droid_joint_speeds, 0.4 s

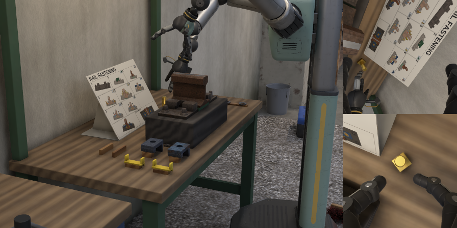R joints 102 29 -126 105 -45 -17 -121, 596 -119 121, 39 12 -91, 22 -97 -3, 37, tips 0 -28 145, 23 102 130, 0 26 146, -23 101 131. L joints 138 43 -121 128 -63 -5 5, 550 177 380, 57 -7 -82, 81 23 54, 126, tips 0 75 145, 23 -102 129, 0 -74 147, -23 -103 129. Torso joints 731. Base. Camera 164 2309 752, 17 -94 -30, -98 -17 0

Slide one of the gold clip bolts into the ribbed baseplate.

[-0.09, 0.00, 0.06, -0.04, -0.02, -0.07, -0.11, 0.70, 0.000, 0.000, 0.000, 0.000, 0.000, 0.000, 0.000, 0.000, 0.000, 0.000, 0.000, 0.000, 0.00, 0.00, 0.00, 0.00, 0.00, 0.00, 0.00, 0.00, 0.000, 0.000, 0.000, 0.000, 0.000, 0.000, 0.000, 0.000, 0.000, 0.000, 0.000, 0.000, -0.001, 0.000, 0.000, 0.000]
